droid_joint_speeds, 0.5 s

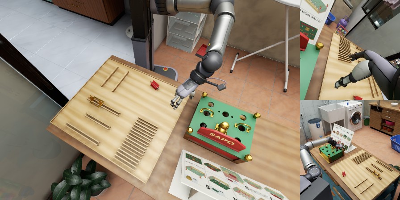R joints 104 13 -83 87 47 -50 52, 252 -632 170, 0 -7 -100, -73 -68 5, 78, tips 12 -6 104, 20 85 106, 5 84 105, -8 34 55. Torso joints 746. Base. Camera 202 -961 748, -14 46 -88, 97 24 -3

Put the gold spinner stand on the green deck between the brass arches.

[0.00, 0.39, -0.07, 0.13, 0.07, 0.02, 0.00, 0.02, 0.000, 0.000, 0.000, 0.000, 0.000, 0.000, 0.000, 0.000, 0.000, 0.000, 0.000, 0.000, -0.001, 0.000, 0.000, 0.000]
